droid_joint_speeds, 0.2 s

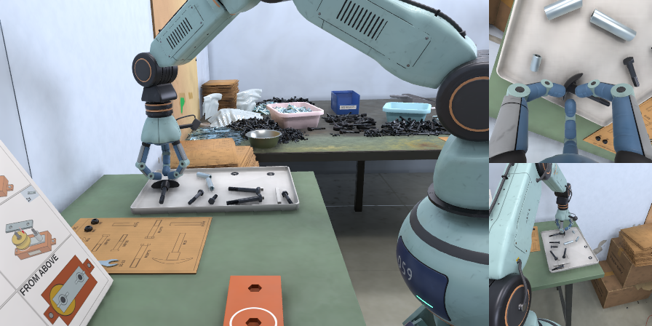R joints 37 44 74 8 55 -127, 463 -369 32, 0 0 -100, 9 100 0, 18, tips 0 -17 133, 14 8 132, -15 8 133. Torso joints 206. Base. Camera 416 561 351, -14 -94 -30, -99 16 -3

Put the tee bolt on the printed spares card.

[-0.02, 0.08, 0.01, 0.01, -0.09, 0.00, 0.79, 0.000, -0.029, 0.000, 0.031, 0.018, 0.000, -0.024, 0.015, 0.000, 0.000, 0.000, 0.000, 0.00]
